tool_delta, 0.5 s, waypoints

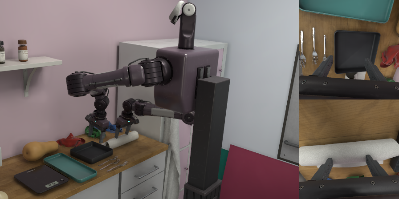R -125 760 1855, -20 97 17, -64 0 -77, 80. L -249 694 1634, -16 98 13, -77 -21 60, 76. Base. Camera 1708, 2 27 96, 100 -6 0

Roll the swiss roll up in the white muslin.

R473500509500500500500 L500500500 B500500500
